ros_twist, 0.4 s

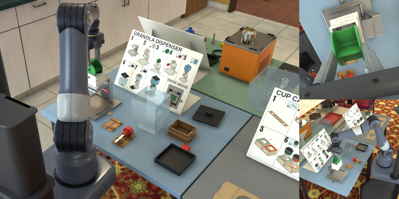R 480 247 249, 1 0 -100, 99 -13 1, 46. Base. Camera -583 -626 991, 72 39 -57, 50 -86 4

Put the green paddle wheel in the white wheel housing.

twist: {linear: {x: 0.000, y: -0.001, z: -0.070}, angular: {x: 0.00, y: 0.00, z: 0.00}}
gripper: {position: 0.036}
cmd_vel: {linear: {x: 0.000, y: 0.000}, angular: {z: 0.000}}
